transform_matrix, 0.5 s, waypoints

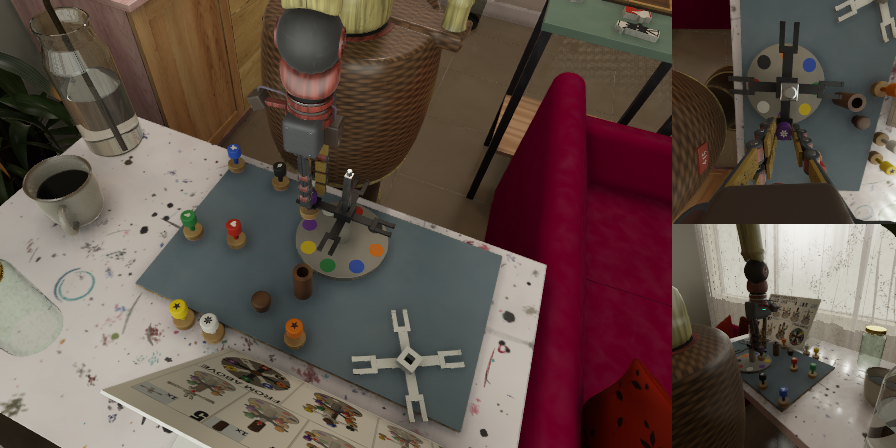R 359 97 119, 0 0 -100, 99 16 1, 24. Camera 783 330 680, -55 -23 -80, -45 89 5
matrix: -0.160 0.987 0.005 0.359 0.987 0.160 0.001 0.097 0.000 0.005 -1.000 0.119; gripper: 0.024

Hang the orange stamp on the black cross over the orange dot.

matrix: -0.159 0.987 -0.002 0.359 0.987 0.159 -0.001 0.097 -0.001 -0.003 -1.000 0.119; gripper: 0.039
